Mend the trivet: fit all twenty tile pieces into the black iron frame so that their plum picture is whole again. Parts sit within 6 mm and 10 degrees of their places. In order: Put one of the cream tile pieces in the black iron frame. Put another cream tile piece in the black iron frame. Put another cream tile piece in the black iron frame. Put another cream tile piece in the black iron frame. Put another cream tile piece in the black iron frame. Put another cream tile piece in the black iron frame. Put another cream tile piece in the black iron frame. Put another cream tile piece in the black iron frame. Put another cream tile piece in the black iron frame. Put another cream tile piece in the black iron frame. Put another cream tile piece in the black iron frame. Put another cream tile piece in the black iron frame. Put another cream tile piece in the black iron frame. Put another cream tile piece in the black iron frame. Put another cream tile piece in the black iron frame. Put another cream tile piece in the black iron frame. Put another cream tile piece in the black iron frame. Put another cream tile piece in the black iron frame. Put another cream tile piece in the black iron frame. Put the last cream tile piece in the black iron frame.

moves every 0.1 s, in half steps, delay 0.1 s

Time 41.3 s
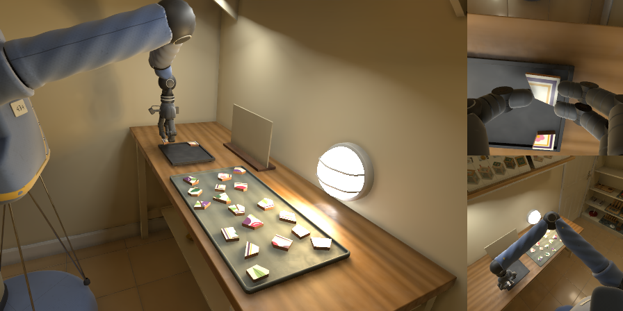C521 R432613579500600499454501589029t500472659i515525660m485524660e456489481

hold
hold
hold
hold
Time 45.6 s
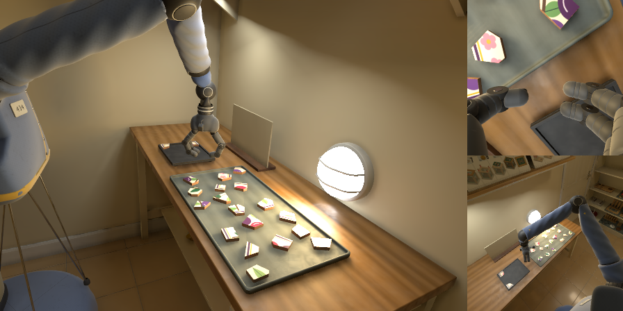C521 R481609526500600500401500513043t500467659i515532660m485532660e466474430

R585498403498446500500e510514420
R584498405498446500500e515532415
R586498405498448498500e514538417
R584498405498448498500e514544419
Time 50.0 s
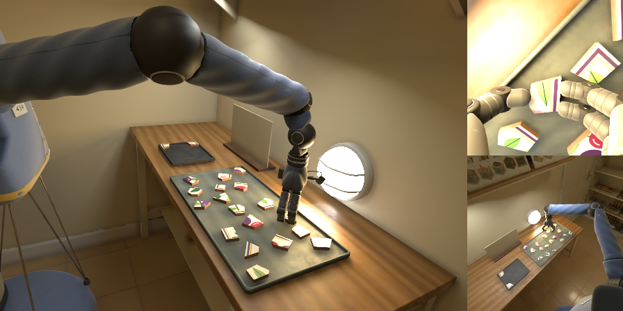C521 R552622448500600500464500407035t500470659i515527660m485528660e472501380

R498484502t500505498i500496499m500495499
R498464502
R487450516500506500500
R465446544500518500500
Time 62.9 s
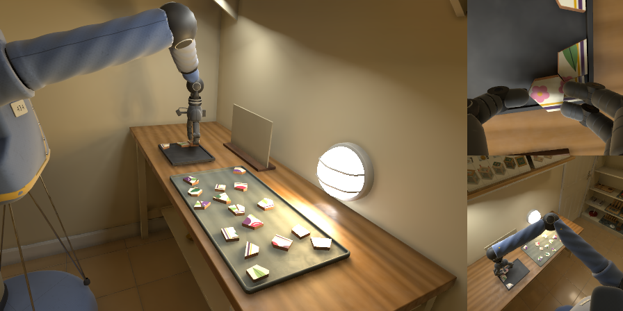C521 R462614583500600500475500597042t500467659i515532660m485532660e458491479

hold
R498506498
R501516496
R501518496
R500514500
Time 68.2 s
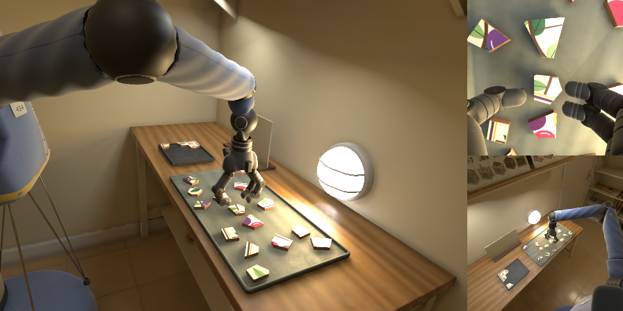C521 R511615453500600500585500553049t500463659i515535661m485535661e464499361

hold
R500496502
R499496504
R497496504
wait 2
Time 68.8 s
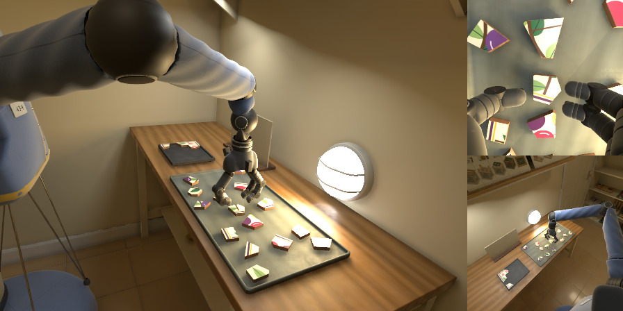C521 R512615454500600500585500553049t500463659i515535661m485535661e464499361

hold
R502510500t500501500i500499500m500499500
R504522499t500503499i500498499m500498499
R502526498t500501500i500499500m500499500
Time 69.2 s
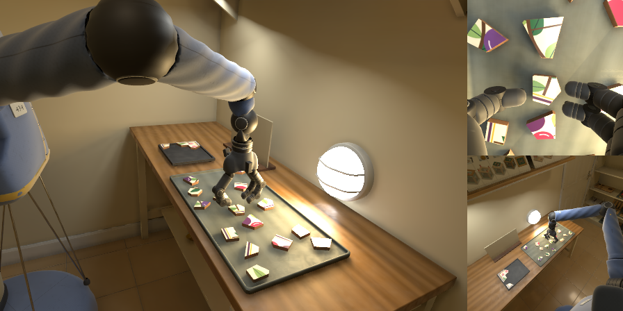C521 R512617453500600500585500553048t500464659i515535661m485534660e464499361

R498522500t500502499i500498499m500498499
R496514501t500499501i500499500m500499500
R498506502t500501500i500498499m500498499
R498500502t500503499i500497499m500497499
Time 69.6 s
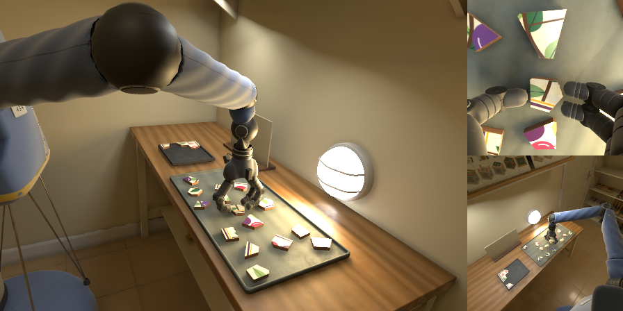C521 R512622453500600500585500553045t500465659i515533660m485533660e465502362

Rt500504498i500496499m500496499
Rt500501500i500500501m500500501
Rt500499501
Rt500504501i500497501m500497501
Ri500495500m500495500
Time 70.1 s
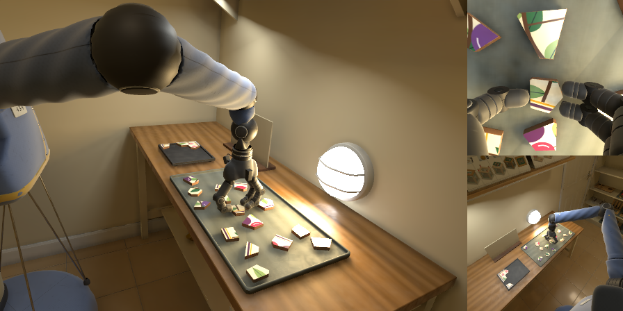C521 R512622453500600500585500553041t500467658i515531660m485531660e465502361

Rt500505500i500495500m500495500
Rt500504500i500495500m500495500
Rt500500499i500499499m500499499
Rt500502498i500498498m500498498
Rt500504497i500496498m500497498
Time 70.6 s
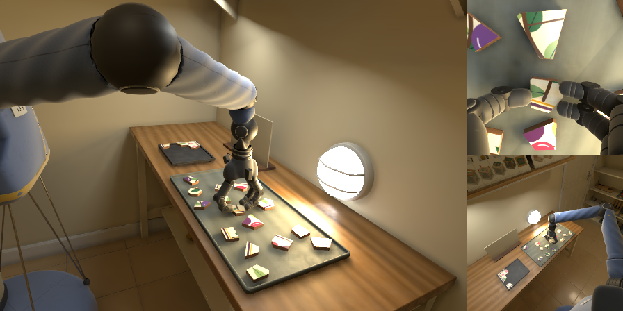C521 R512622453500600500585500553034t500471659i515527661m485527661e465502361

hold
R498494502t500505498m500496499
R498476502
R495456505500498500500e494478501
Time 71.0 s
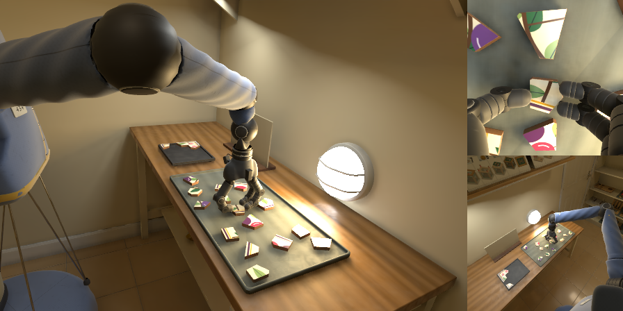C521 R512622453500600500585500553034t500471658i515527660m485527660e465502361

R482446531500482500500e498468518
R465450562500462500500e507468538
R451466590500446500500e516472562
R443484603498436500500e522478576
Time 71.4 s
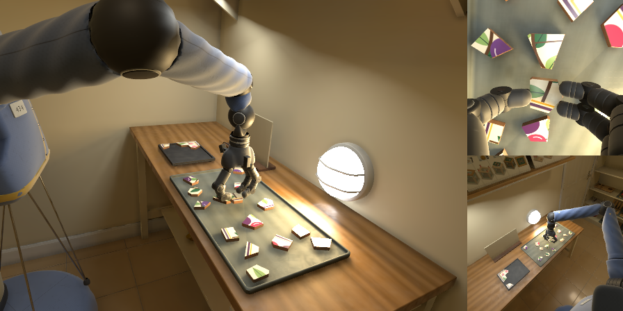C521 R509612460500600500577500564034t500471658i515527660m485527660e465496365

R438494606500430500500e522484582
R441496602500430502500e519484581
R444496599500430500500e517486581
R446496595500430500500e513486580
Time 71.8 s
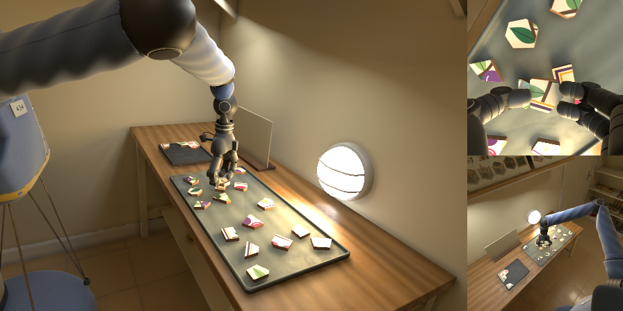C521 R495611484500600499530501595034t500471658i515527660m485527660e470490387

R447496591502430500500e510486575
R448498590502428502500e507486579
R450496588500428500500
R450498588500430500500
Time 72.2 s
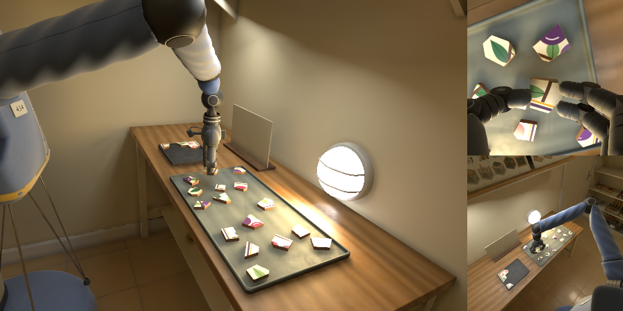C521 R485611501500600500484500599034t500471658i515527660m485527660e471486400

R450496586500430500500e500488582
R451496584500430500500e496484583
R451496584502430500500e492484582
R450498586502428500500e490488584
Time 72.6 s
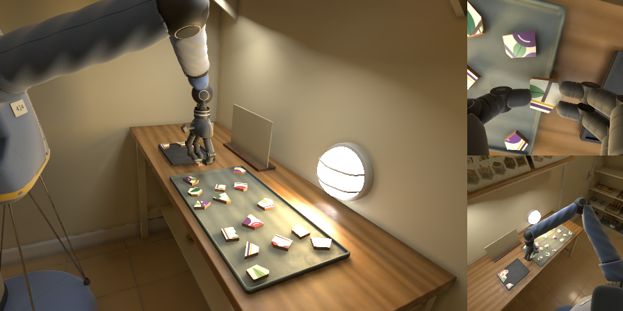C521 R475610519500600499436501577034t500471658i515527660m485527660e470482419

R450498586500430500500e487490585
R450498588500430500500e482488588
R450498590500430500500e478488589
R449496592502428500500e473488593
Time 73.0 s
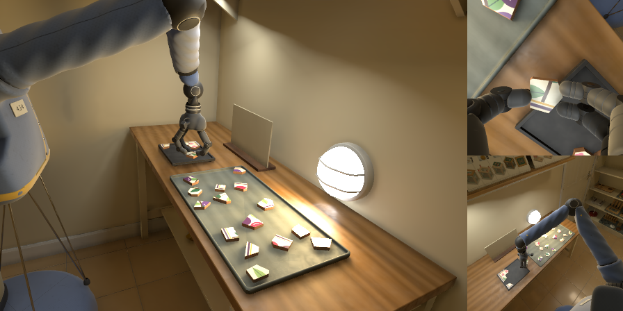C521 R465611538500600499406500534034t500471658i515527660m485527660e467479439

R444496595502428500500e469488594
R444496597502430500500e464490597
R441498602500430500500e457492604
R440498606500432498500e453494605
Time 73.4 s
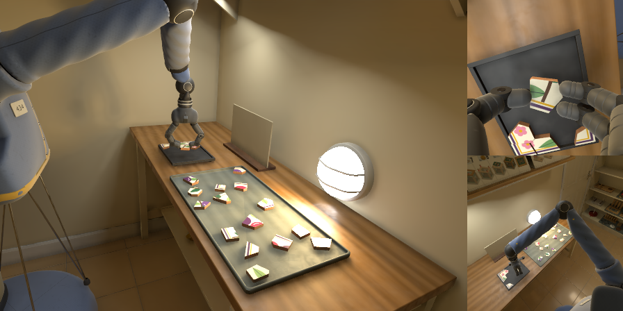C521 R452611561499600499403499475034t500471658i515527660m485527660e457474466

R441500600502440498500e452498597
R450504588502450500500e457504583
R463510562502466500500
R476516538502480498500
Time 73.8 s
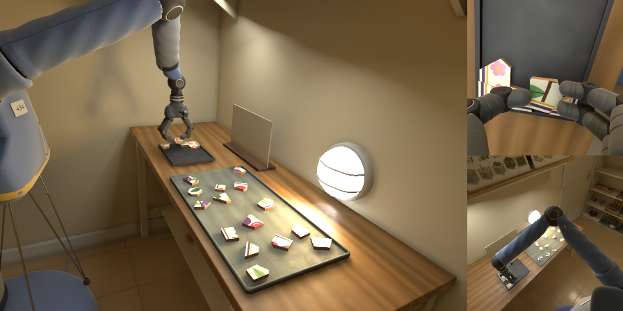C521 R441612581500600499422499438034t500471658i515527660m485527660e447474484

R489512516
R497502504502498500500
hold
hold
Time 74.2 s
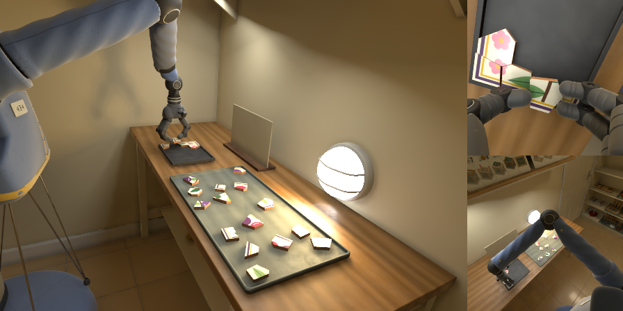C521 R439614584500600500426500433034t500471658i515527660m485527660e446475486

hold
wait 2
R498498498
hold
hold
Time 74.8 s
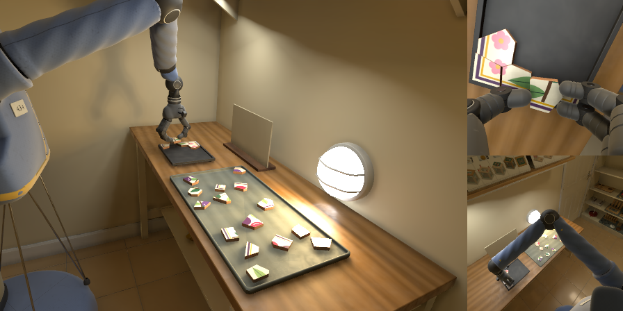C521 R439614584500600500426500433034t500471658i515527660m485527660e447475486

hold
R501504496500498500500
R502510492500496500500
R501510494
R498508498
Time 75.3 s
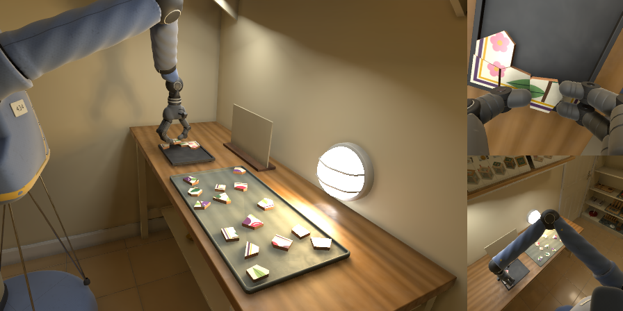C521 R439615583500600500426500432034t500471658i515527660m485527660e447476485

R498508500
R498510500
R498510500
R498508502
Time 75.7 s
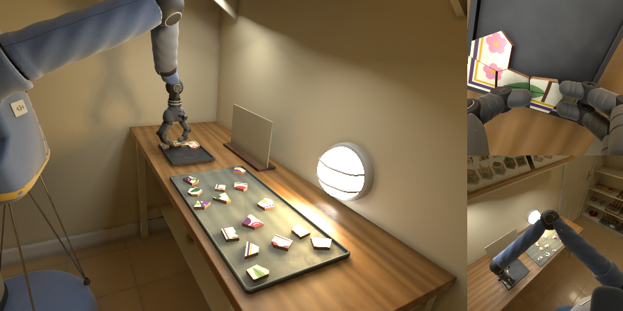C521 R439618583500600500427500432034t500471658i515527660m485527660e448477486

R497506504
R495502503
R495500503
R498498502
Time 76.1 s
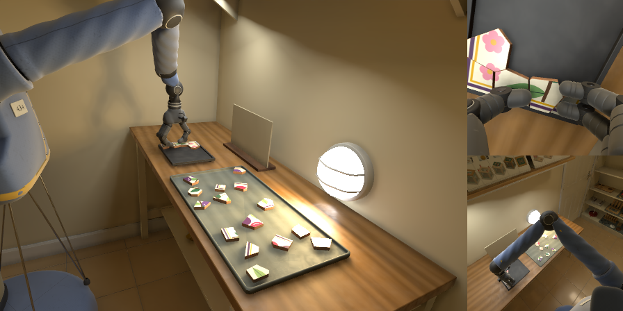C521 R439619583500600500427500432034t500471658i515527660m485527660e448479486

hold
hold
R498496500t500502499i500498499m500498499
Rt500501500i500499500m500499500
Rt500498500i500502500m500502500
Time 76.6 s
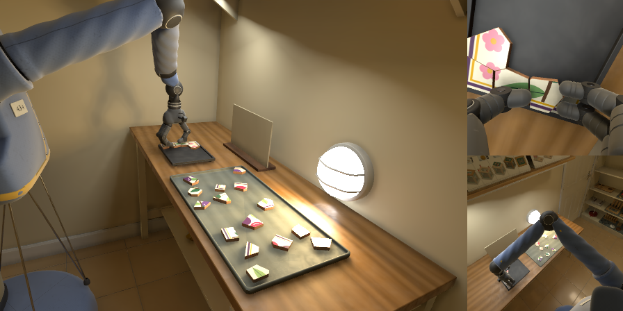C521 R439619583500600500427500432034t500471658i515527660m485527660e448479487

R498492500t500497500i500503500m500503500
R498474500t500495500i500505500m500505500
R505458495500502500500t500495500i500506500m500506500
R532454474500510500500i500504500e504474468
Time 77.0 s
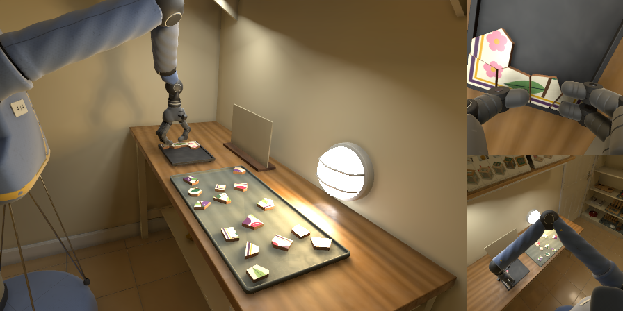C521 R439615583500600500426500432043t500466659i515532660m485532660e448476485

R563460451500520500500
R587476434500528500500
R599490424500534500500
R603498421498538500500
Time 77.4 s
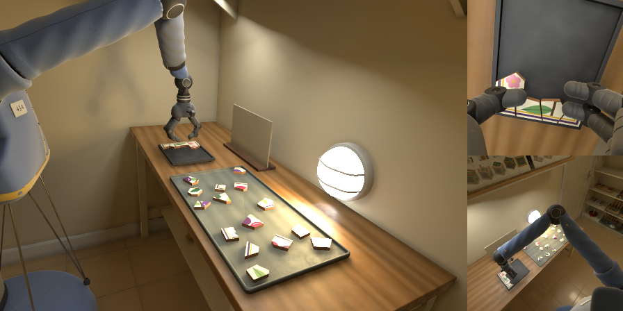C521 R454609572500600501417500445047t500464658i515534660m485534660e452473475

R601498420498538500500e536510430
R599498422498540500500e532510431
R601496422500542498500e532516431
R601498422500542498500e529520434
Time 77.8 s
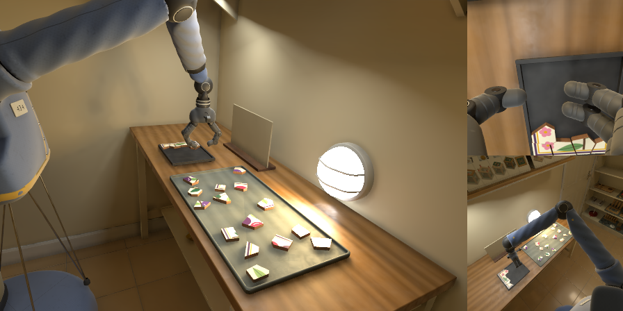C521 R479609553500600501403500475047t500464659i515534660m485534660e462476454

R601498422498540500500e526520440
R599498424498538500500e523520445
R599500424498536498500e520522449
R594504427498532498500e519524455
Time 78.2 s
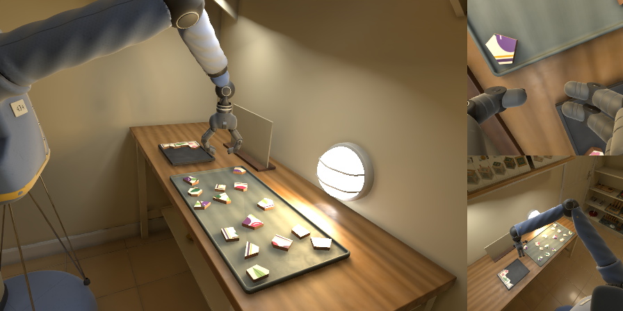C521 R501610536500600500400500504047t500464659i515534660m485534660e467479440

R584510435500526498500e517526465
R560520453500518498500
R534528472498512500500
R512516490
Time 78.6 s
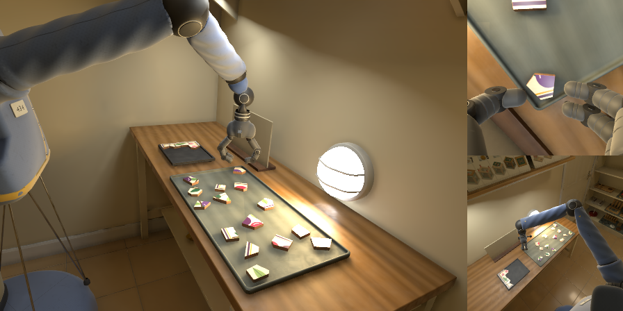C521 R514613526499600501402499518047t500464659i515534660m485534660e469483434

hold
R498496502
R498498500500500498500
hold
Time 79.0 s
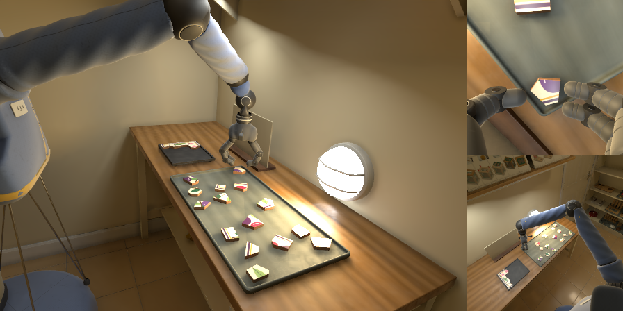C521 R515615525500600500402500520047t500464659i515534660m485534660e470484434

R498498502
hold
R498496502
R498494502
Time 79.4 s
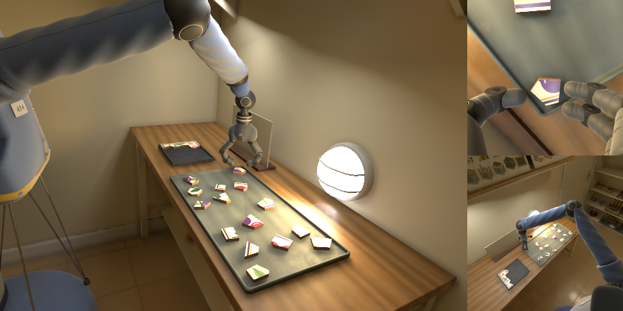C521 R515615525500600500402500520047t500464659i515534660m485534660e470484434

R497494504
hold
hold
hold
R498512498
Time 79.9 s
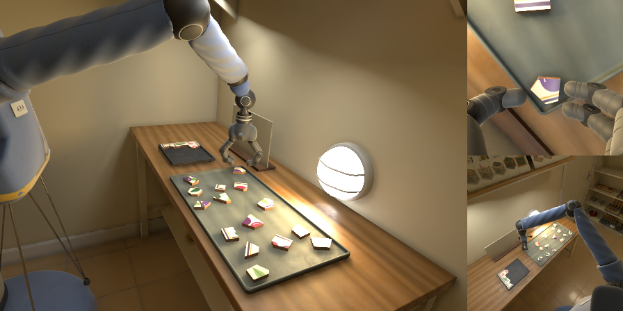C521 R515615526500600500402500520047t500464659i515534660m485534660e470484434

R496526497500498500500
R496530497
R498524500
R498516502
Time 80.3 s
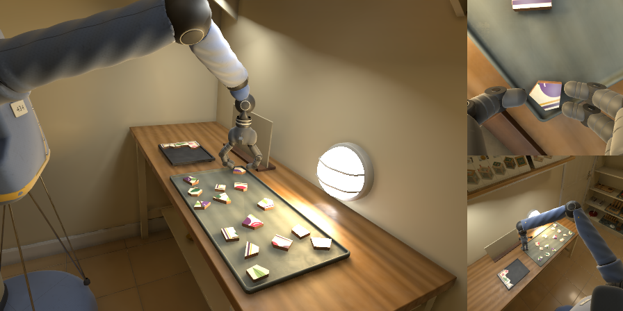C521 R515619525500600500402500519047t500464659i515534660m485534660e471487434

R498508502e508522500
Re507518497
hold
hold
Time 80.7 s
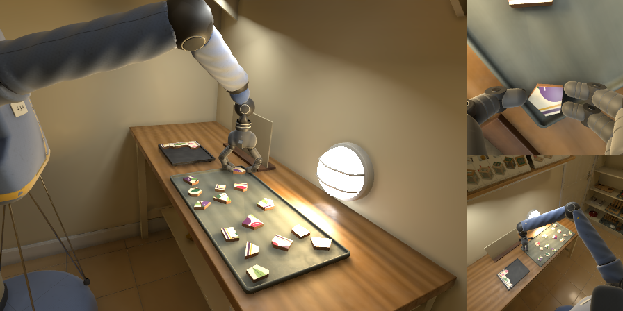C521 R515622525500600500402500519047t500464658i515534660m485534660e472490434

hold
hold
R498500500
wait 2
Rt500504501i500495500m500495500
hold
Rt500503500i500495500m500495500
Rt500505500i500495500m500495500
